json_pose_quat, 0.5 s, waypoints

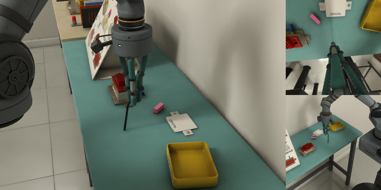R 482 201 97, -1 0 -100, 64 -77 -1, 10. Base. Camera 297 -572 550, 23 84 -49, 96 -27 -2
{"arm": {"position": [0.482, 0.201, 0.097], "rotation": [0.003, -0.940, -0.340, 0.002], "gripper": 0.010}, "base": [0.000, 0.000, 0.000]}

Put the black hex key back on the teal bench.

{"arm": {"position": [0.517, 0.157, 0.057], "rotation": [0.000, -0.941, -0.340, 0.003], "gripper": 0.000}}
